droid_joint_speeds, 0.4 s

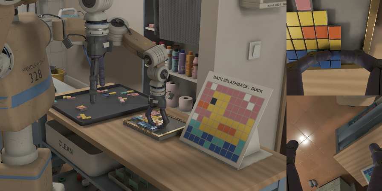R joints 155 30 -126 108 -76 50 67, 336 -270 357, 0 0 -100, 0 100 0, 126, tips 0 -74 146, 0 74 147. L joints 92 19 -120 61 -64 15 -90, 483 270 27, -1 -1 -100, 71 -71 0, 13, tips 0 17 130, 0 -13 131. Torso joints 523. Base. Camera 510 -1300 688, -5 95 -32, 100 6 1

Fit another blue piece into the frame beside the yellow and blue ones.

[0.00, 0.00, 0.00, 0.00, 0.00, 0.00, 0.00, 0.00, 0.000, 0.000, 0.000, 0.000, 0.000, 0.000, 0.00, 0.00, 0.00, 0.00, 0.00, 0.00, 0.00, 0.83, 0.000, 0.021, 0.006, 0.000, -0.030, 0.009, 0.000, 0.000, 0.000, 0.000]
